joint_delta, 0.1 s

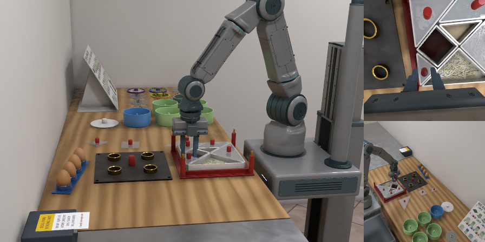R joints -27 16 -14 128 2 37 103, 422 86 62, 0 -5 -100, -100 0 0, 28. Torso joints 457. Base. Camera 672 1470 609, -15 -94 -30, -99 15 2

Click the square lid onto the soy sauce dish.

R501484496489495527499500 B500500500
